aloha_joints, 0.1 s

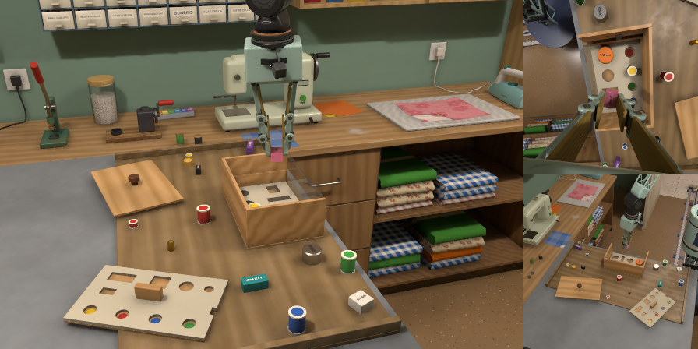R joints 44 37 112 -10 32 -110, 519 -512 184, -6 -7 -100, 97 -26 -4, 26. Torso joints 238. Camera 826 510 622, -23 -87 -44, -97 26 0
[0.765, 0.642, 1.955, -0.178, 0.551, -1.924, 0.15, 0.238]

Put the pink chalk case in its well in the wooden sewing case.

[0.814, 0.673, 1.919, -0.219, 0.520, -2.118, 0.12, 0.238]
